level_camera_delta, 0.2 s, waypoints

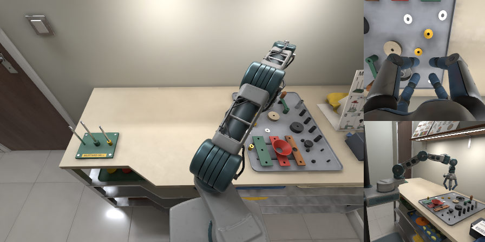R 386 619 625, 0 100 0, -72 0 70, 38, tips 0 -28 157, 28 0 157, 0 28 157, -28 0 157. Base. Head -3 52. Camera 730, 0 78 62, 100 0 0

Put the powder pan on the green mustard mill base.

R571533554500500500499t500500500i500500500m500500500r500500500 B500500499 E504501
